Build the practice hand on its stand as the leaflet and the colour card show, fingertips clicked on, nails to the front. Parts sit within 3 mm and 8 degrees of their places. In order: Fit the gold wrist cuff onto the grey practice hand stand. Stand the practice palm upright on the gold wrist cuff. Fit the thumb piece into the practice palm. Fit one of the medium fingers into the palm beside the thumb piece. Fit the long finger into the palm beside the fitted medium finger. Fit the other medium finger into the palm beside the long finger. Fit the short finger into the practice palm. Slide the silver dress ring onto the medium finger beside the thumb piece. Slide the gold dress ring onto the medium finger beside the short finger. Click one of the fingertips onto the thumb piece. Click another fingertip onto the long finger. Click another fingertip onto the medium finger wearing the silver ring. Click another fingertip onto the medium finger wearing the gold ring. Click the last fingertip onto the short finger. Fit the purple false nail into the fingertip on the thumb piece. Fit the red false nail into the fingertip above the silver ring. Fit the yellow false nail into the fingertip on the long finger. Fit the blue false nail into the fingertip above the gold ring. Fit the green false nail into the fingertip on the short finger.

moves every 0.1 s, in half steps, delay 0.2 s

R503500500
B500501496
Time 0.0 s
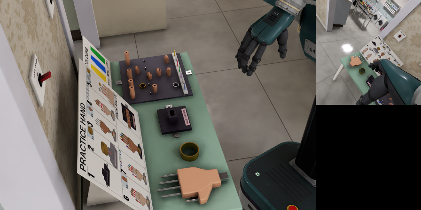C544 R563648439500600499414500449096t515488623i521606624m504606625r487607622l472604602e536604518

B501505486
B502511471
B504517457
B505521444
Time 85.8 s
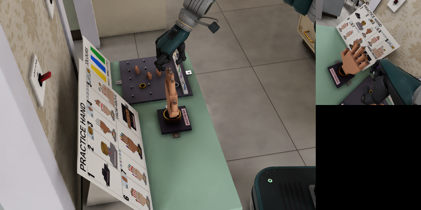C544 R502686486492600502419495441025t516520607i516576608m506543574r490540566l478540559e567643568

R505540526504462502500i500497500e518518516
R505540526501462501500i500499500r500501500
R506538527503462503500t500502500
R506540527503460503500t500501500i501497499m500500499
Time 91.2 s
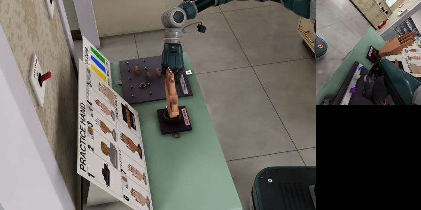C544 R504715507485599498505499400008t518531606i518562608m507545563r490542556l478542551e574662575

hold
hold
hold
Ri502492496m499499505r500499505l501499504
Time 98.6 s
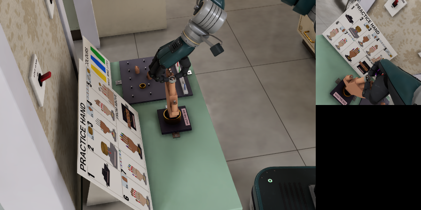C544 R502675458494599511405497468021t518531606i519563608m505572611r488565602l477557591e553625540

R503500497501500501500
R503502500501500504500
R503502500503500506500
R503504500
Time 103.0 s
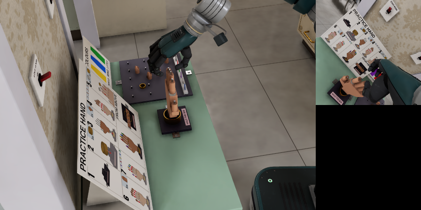C544 R503667458491599512405495468040t518533607i521584617m504594621r488579613l472587598e555621540

R488494522499482499500t499492500i497490491m502455453r502465454l507456461
R480508540497472497500i499490495
R472524550497466497500t499500500i499503502
R469534555496462496500t500504499i500500499m500499497r500500497
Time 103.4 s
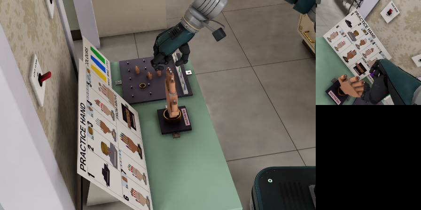C544 R502666461491599512407496463021t517526606i517576609m506547586r489542578l477545579e556622543

R468536554496460496500t500500499i500498499l500500499
R469536553497460497500t500502499i501492497m500500499r500500499l500500499
R469538553497460497500t500503499i501492498m500500497r500500497l500500497
R471544554497462497500t500505499i501494498m500500497l501500497e511546530
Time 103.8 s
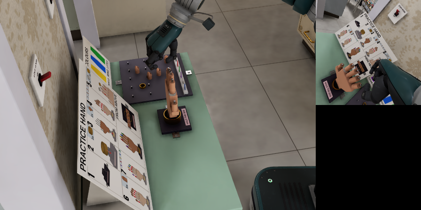C544 R494673473491599506422497438017t517526606i517573608m506543574r490540566l479539560e559632555

R469550555497462497500t500497501i500501501m500500502r500500501l500500501e506548521
R468558554499460496500m500500503l500500502e504552513
R469568553499460496500e497554503
R469574553499460496500
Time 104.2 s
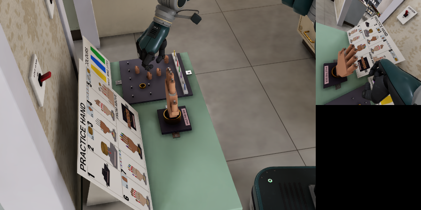C544 R489681483492600503439497421011t517529605i518566606m506543572r490540564l479539558e561641561

R469574553500460497500
R469580553502460496500
R469580553502460496500
R468580551500460494500
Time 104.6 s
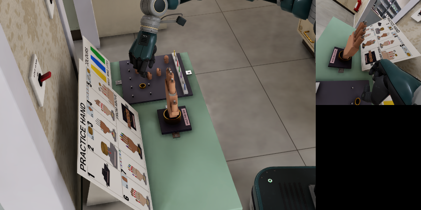C544 R481698496495600500466498406017t517525606i517569608m506544574r490540566l479539559e559653560

R471580548500464497500
R482572533500474497500e474528439
R492556518501486499500
R498530507501494501500
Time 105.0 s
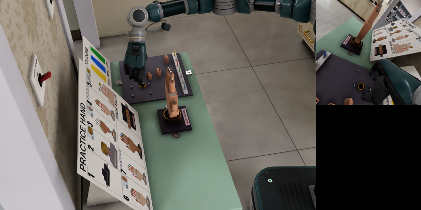C544 R475713505498600499489499401017t517525606i517569608m506544574r490540566l479539559e553663550

R501512501501498501500
hold
R503498497
R503502497
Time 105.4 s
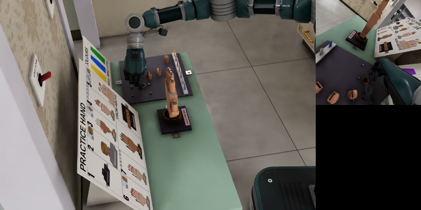C544 R474721508499600499496499400017t517525606i517569608m506544574r490540566l479539559e551665545

R504516499
R504530499
R504526499
R503510497
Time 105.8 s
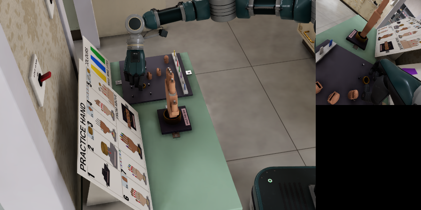C544 R474723508499600499496499400017t517525606i517569608m506544574r490540566l479539559e551666545

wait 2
Rt500505500i500496500
hold
Ri500496501
Rt501502500i501496501
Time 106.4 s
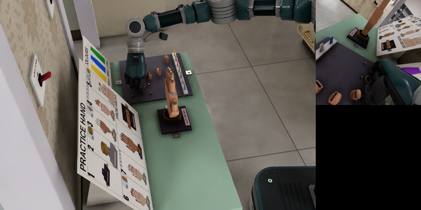C544 R474725508499600499496499400016t517525606i517568607m506544574r490540566l479539559e551668544

Ri501496500
R503502500t500497500i500499500
Rt500504498i500495498m500500498r500500499l500500499
Rt501511495i502490495m500500497r500500497l500500497
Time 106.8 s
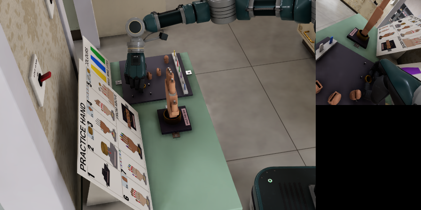C544 R474725508499600499496499400010t517529607i518564608m506544574r490540566l479539559e551668544

Rt501515493i502487493m500500497l501500497
R503500497m500500497r500500497
Rt502516493i503485493m500500497r500500497l501501497
Rt502515493m500500497
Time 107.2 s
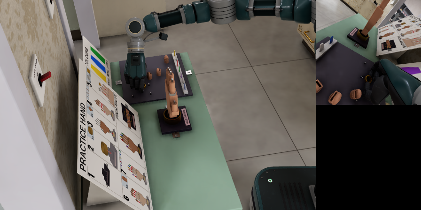C544 R474725508499600499496499400008t517530606i518563607m506544571r490540563l479539557e551668544

Rt501514493m500500497r500500497
Rt501513494i501487494m500500497r500500497l500500498
Rt501512495m500500497l500500498
R503488497t501511495i500489495m500500497r499501498
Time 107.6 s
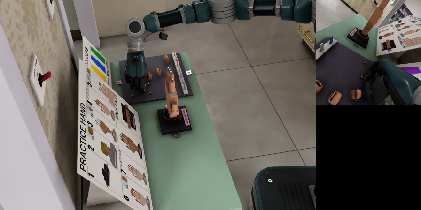C544 R474725508499600499496499400008t518530606i520562608m506544568r491540560l479540554e551668544

R503470497t501510495i500489495l500501499
R503450497i500490495m500501498l500501499
R504434499t501508496r500501499
R503434497i501491495l500501499
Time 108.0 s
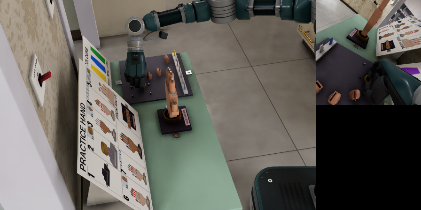C544 R474723508499600499496499400008t517531606i519563608m506544564r490541558l479540552e551667545

R503446497i501491496r500501499
R503468497501500499500t500507497i501492496r500501499
Rt501507497r500502499
R503496497
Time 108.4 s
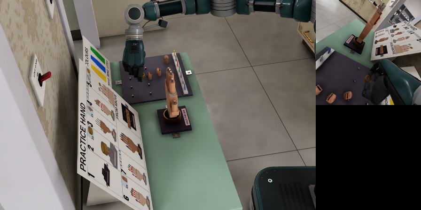C544 R474711508498600499496499400008t518531606i518563608m506545563r490541557l478542551e552661547

hold
Rt500507497
hold
Rm499498503r499498504l501499504
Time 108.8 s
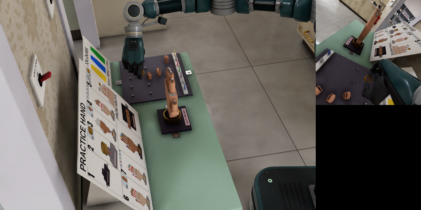C544 R474709508499600500496500400008t518530606i518563608m506545563r490543556l478542551e551661546

Rm499500506r499499505
Rm500500506r499499505l501499504
Rm500501506r499500506l500499505
Rm500501506r499500506l500500505
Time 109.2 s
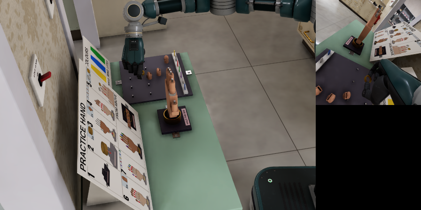C544 R474709508499600500496500400008t518530606i518563608m506543566r490542559l479541554e551661546

Rm499501506r499500506l500500505
Rm499502507r499501506l500500505
Rm500502507r499501506l500501505
Rm500502507r500501506l500501505
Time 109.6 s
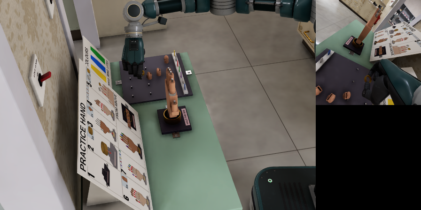C544 R474709508499600500496500400008t518531606i518563608m506544573r488542566l478540560e551661546

Rm500503507r500502506l501501506
Rm500503507r500502506l501502506
Rm500504507r500503506l501502506
Rm500504507r500503506l500503506
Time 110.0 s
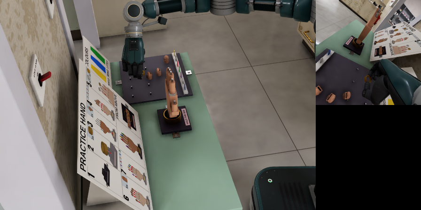C544 R474709508499600500496500400009t518531606i518563608m505546581r488543573l478541566e551661546

Rm499505507r500503506l500503506
hold
hold
R504498499
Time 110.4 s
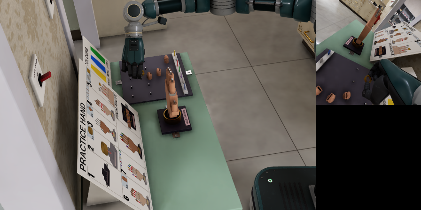C544 R474709508499600500496500400011t518531606i518563608m505551591r488546582l478544574e551661546

hold
hold
hold
Rm501494500r501495500l502496500
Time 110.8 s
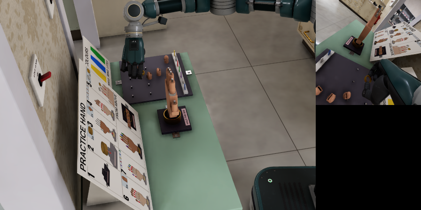C544 R474709508499600500496500400012t518531606i518563608m505553593r488547584l478545576e551661547

Rm499504505r500504506l498503505
Rm499506506r500505506
Rm499506506r500505506l498504506
Rm500507506r500506506l499505505
Rm501507506r500506506l499505505
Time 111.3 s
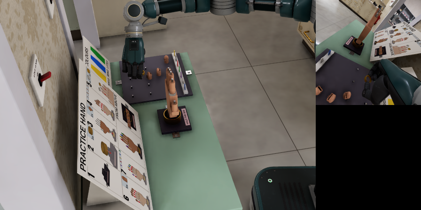C544 R474709508499600500496500400014t518531606i518563608m504556598r488550589l476547581e551661547

Rm500508505r500506506l499506505
Rm500508505r500507505l500506504
Rm500509505r500507505l500507504
Rm501509504r500508505l500507504
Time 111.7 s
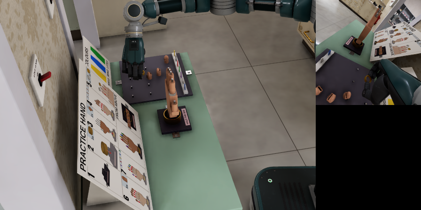C544 R474709508499600500496500400018t518531606i518563608m504563605r488556596l475552587e551661547

Ri502490495m501509504r500508504l500507503
Rm500510503r500508504l500508503
R504494496
R509474489500506500500
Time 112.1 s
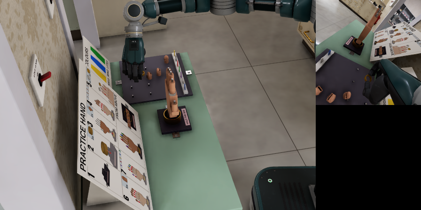C544 R474709508499600500496500400022t518533607i518565608m504576611r488566602l475562592e551661547

R515450481500516500500e512478527
R521432470499526499500e522470539
R529430460499534499500e524464543
R533430453499538499500
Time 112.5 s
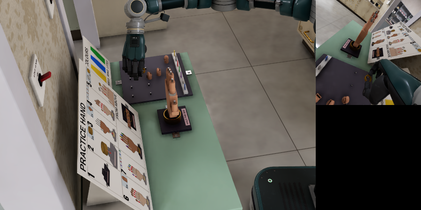C544 R475705506499600500491500400025t518533607i518564608m504582612r488570604l475566594e553658550

R533430453499540499500
R533428453497540500500
R533430453496540498500
R533430453497538497500
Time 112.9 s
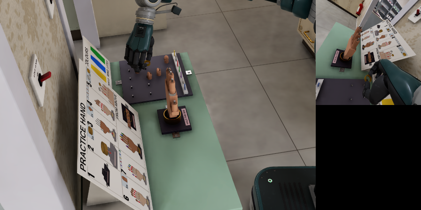C544 R482688497500600499463499407026t518532607i518564608m504582612r488570604l475566594e558651558

R532430455497538497500
R533430453499538499500e508448500
R533434453499540499500e509440495
R533444453499540499500e505448490
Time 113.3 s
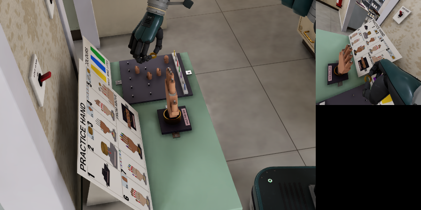C544 R488674488501600496439498421026t518531607i518564608m504582612r488570604l475566594e561642561

R533460453499540499500e501458486
R532482455499540499500e499464484
R532502455499538499500
R533524453499538499500
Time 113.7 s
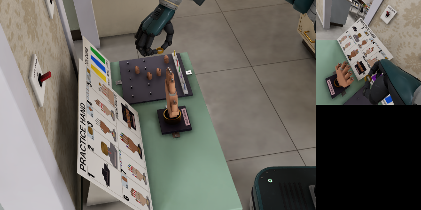C544 R495664478501600495420498441025t518533607i518565608m504582612r488570604l475566594e563631560

R532538455497536500500
R524550467497528500500
R515550481499516499500
R506532492
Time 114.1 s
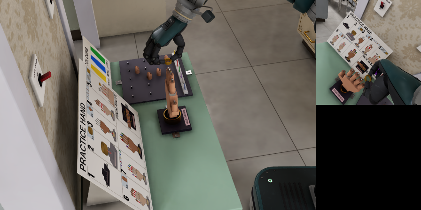C544 R501669469500600493407497463025t518533607i518565608m504582612r488570604l475566594e561627556

R504512496500502500500
R503500497
hold
hold
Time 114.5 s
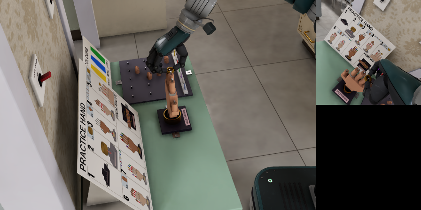C544 R502675468500600493405498468025t518533607i518565608m504582612r488570604l475566594e560629555

R500500497503500503500
R497502497504500504500
R499506499
R501506499
R501508499
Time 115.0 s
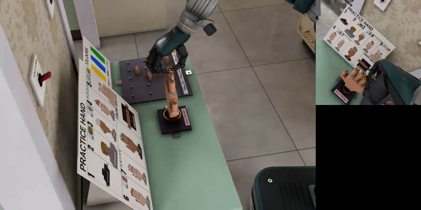C544 R501675468499600494405497468026t518532607i518564608m504582612r488570604l475566594e559628554

R503506497
R503506497
R501498499
R501498499
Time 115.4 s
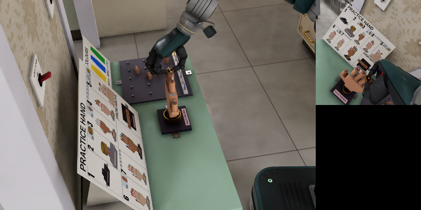C544 R501677468498600494405496468026t518531606i518564608m504582612r488570604l475566594e559629554

hold
hold
hold
hold
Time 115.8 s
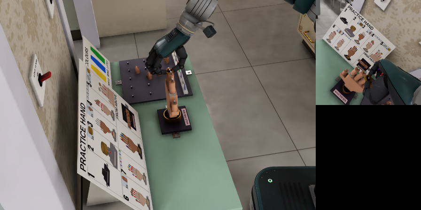C544 R501677468498600494405497468025t518533607i518565608m504582612r488570604l475566594e559629554

R503494497
R503490497
R503490497
hold
hold
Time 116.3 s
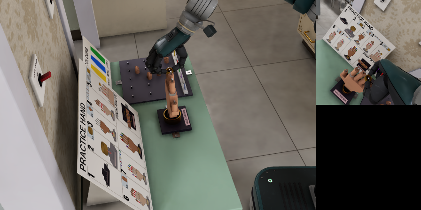C544 R501676468498600494405497468025t518533607i518565608m504582612r488570604l475566594e559629554

hold
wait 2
R500500497
hold
hold
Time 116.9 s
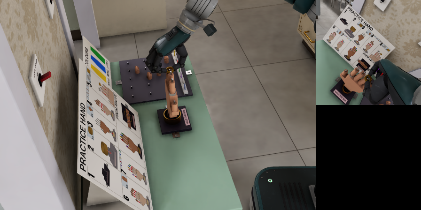C544 R501675468498600494405497468025t518533606i518564608m504582612r488570604l475566594e559628554

hold
R501500499500500503500
R501502499497500506500
R504506499495500507500
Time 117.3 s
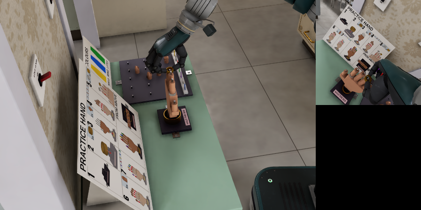C544 R501675468498600494405497468026t518532606i518563608m504582612r488570604l475566594e559628554

R504506499
R503506497
R500508497
R501508499
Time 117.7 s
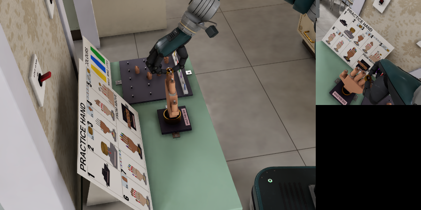C544 R501676468495600492406493468025t518533607i518565608m504582612r488570604l475566594e560630556

hold
R503500497
hold
hold
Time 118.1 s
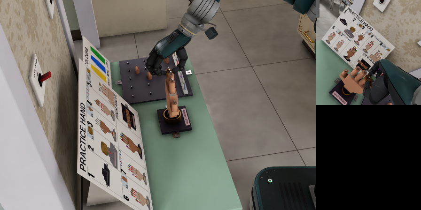C544 R501678468495600492406493468025t518533607i518565608m504582612r488570604l475566594e560630556

R501522499m500501501r500502501l499503501
R501544499t500503498i501493497
R501554499m500501501r500501501l499504501
R503544497499500501500m500502501r500501501l500504501
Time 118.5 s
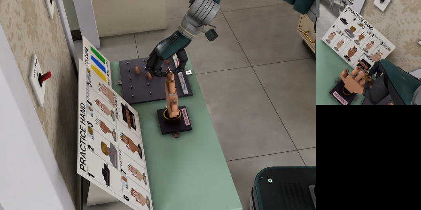C544 R501681468495600492405493468025t518533607i518564608m504582613r488571605l475568594e559631556

R503526497l500504501
R501510499m500501501r500501501l500504501
R501500499
hold
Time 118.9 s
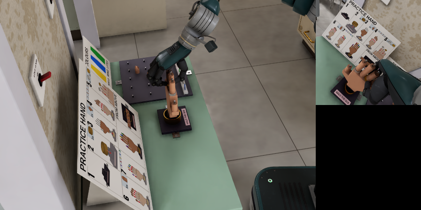C544 R501688468495600492405492468027t518532607i517564608m504584614r488573606l474573596e558636556

Rt500501500i500503501m500501501r500501501l499504500
Ri500502499
Ri500502499l499504500
Ri499504501m500501501r500501501l499504500
Rl499504500
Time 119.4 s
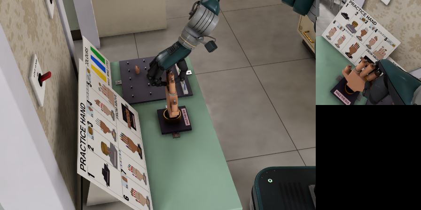C544 R501688468495600492405492468029t518532606i517567609m504585615r489574607l473577596e558636556

Rt500499500i501504502m500501501
Rt500499500i501504501m500501501r500501501l500502500
Ri501504501m500501501
Ri501504501m500501501l500501501
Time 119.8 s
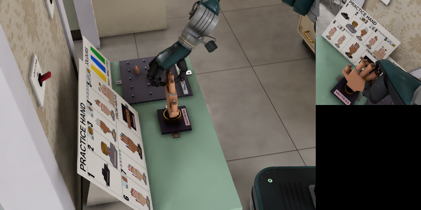C544 R501688468495600492405492468030t518533606i517570609m504586616r489574608l472581596e558636556

Ri501504501m500502501r500501501l500501501
Ri501504501
Ri501504501m500502501r500501501l500502500
Ri500505501r500501501l500502500
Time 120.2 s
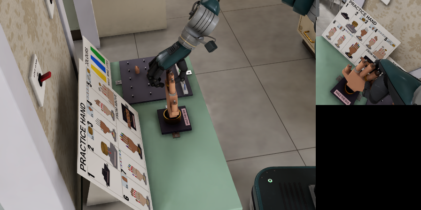C544 R501688468495600492405492468035t518532606i518576611m504588618r489575609l472583597e558636556

R503496497i500505501e501492499
R504478499i500505500m500501501r500501501l500501501
R507454499t500501500i500505500
R508428500i501502501m500501501r500501501l500501501
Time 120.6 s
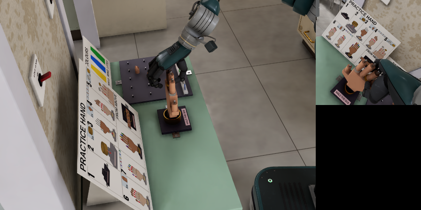C544 R501688468495600492405492468039t518532606i519581612m504590619r489577611l472585597e559636556

R506412500i502498501m500501501l500502500
R503418497i502498501m500502501r500501501e510460496
R502438496i501498501l500502500
R502466496i501498501m500502501r500501501
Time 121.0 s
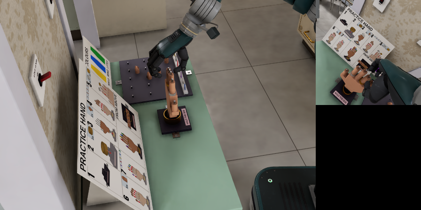C544 R502675468494599491406492468040t518533606i520585613m504591620r489578612l472586598e561630556

Ri500498501
Ri500498501m500502501r500501501l500501501
Ri500498501
hold
